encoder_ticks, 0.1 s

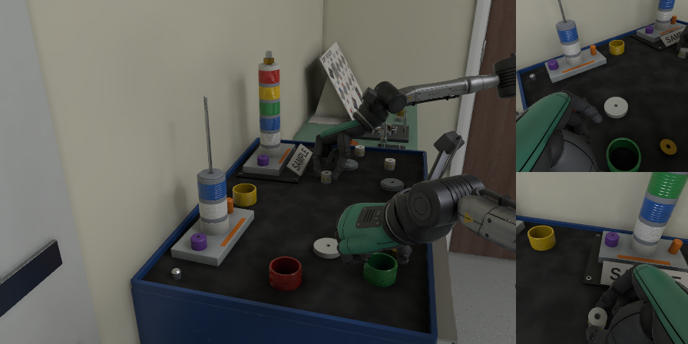R joints 34 64 -44 108 -127 44 -117, 526 -230 20, 11 49 -87, 98 -22 0, 12, tips 15 26 125, 15 62 126, 7 44 74, -10 40 66, -22 39 59. L joints 52 76 -64 128 71 -39 48, 404 128 66, -13 -49 -86, -97 25 0, 49, tips 15 -3 125, 15 -90 125, 6 -43 74, -10 -40 66, -22 -39 59. Torso joints 352. Base. Camera 399 733 461, 26 -87 -41, -96 -28 -3
2430,2780,1553,3274,603,2548,715,12,15,26,125,15,62,126,7,44,74,-10,40,66,-22,39,59,2634,2908,1319,3505,2861,1607,2597,49,15,-3,125,15,-90,125,6,-43,74,-10,-40,66,-22,-39,59,352,0,0,2048

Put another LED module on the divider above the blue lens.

2430,2780,1552,3274,603,2548,715,0,16,35,122,17,52,123,7,44,72,-10,40,64,-21,39,58,2634,2908,1319,3505,2861,1607,2597,49,15,-2,125,15,-90,125,6,-43,74,-10,-40,66,-21,-39,59,352,0,0,2048
